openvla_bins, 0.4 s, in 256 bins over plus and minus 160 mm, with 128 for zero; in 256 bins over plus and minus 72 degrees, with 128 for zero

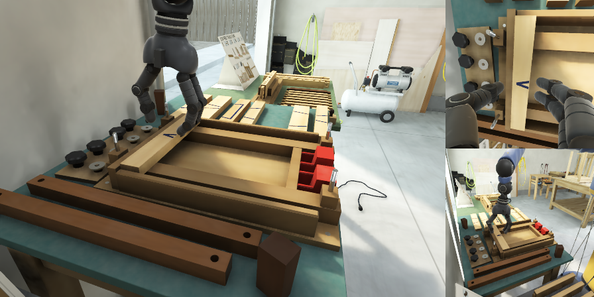R -122 -64 568, -15 85 50, 94 28 -20, 62, tips 0 -43 176, 15 42 178, -15 42 178. Base. Camera 310, 1 -89 -46

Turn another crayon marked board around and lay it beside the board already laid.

138 87 146 124 133 118 104 128 128 128 128 128 128 128 128 128 128 128 128
